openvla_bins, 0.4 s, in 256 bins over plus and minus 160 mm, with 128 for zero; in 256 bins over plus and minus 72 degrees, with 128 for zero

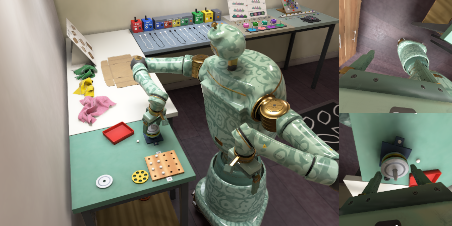R -88 70 1367, -19 64 74, -69 45 -57, 79. L 262 238 994, 11 78 62, -50 -50 71, 110. Base. Camera 924, -4 -81 -59

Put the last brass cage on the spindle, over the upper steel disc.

129 128 103 126 126 124 184 128 128 128 128 128 128 255 128 128 128
